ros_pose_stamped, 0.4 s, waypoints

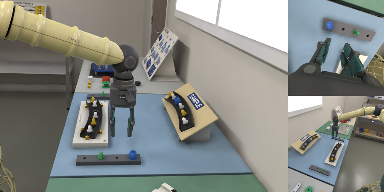R 872 -145 950, -1 0 -100, -95 -30 1, 40. Camera 1125 -989 1391, -20 92 -35, 97 23 6
pose: {position: {x: 0.8725, y: -0.1452, z: 0.9498}, orientation: {x: 0.805, y: -0.593, z: -0.002, w: 0.002}}
gripper: {position: 0.0399}

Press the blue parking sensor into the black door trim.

pose: {position: {x: 0.9227, y: -0.1817, z: 0.9235}, orientation: {x: 0.806, y: -0.593, z: 0.001, w: 0.005}}
